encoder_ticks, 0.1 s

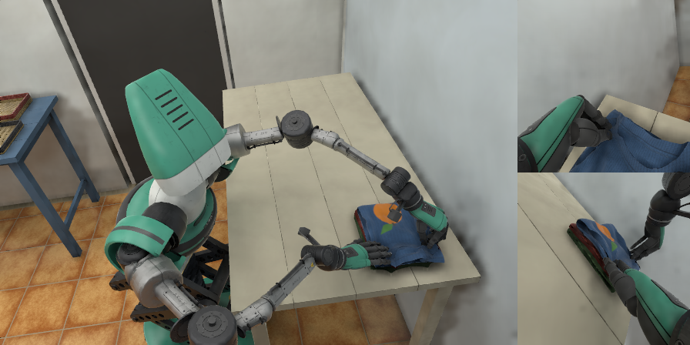R joints 111 35 -103 103 60 -38 40, 589 22 804, 15 10 -98, 70 69 18, 30, tips 56 104 74, 27 143 97, 4 153 102, -17 145 97, -40 123 85. L joints 122 19 -118 54 96 -43 31, 779 117 860, 7 -1 -100, -98 16 -7, 0, tips 15 -38 126, 22 -51 126, 4 -50 126, -13 -47 122, -28 -49 110. Torso joints 128. Base. Camera 606 -648 1751, -29 71 -65, 95 29 -11
3306,2450,877,3223,2735,1611,2500,30,56,104,74,27,143,97,4,153,102,-17,145,97,-40,123,85,3433,2260,704,2666,3136,1557,2396,0,15,-38,126,22,-51,126,4,-50,126,-13,-47,122,-28,-49,110,128,0,0,2048

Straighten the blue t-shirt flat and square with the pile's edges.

3307,2448,876,3220,2743,1608,2495,28,56,104,74,27,142,98,4,152,104,-17,145,98,-40,123,85,3428,2248,708,2650,3138,1554,2392,0,17,-60,119,21,-41,122,4,-45,123,-13,-48,122,-28,-49,109,128,0,0,2048
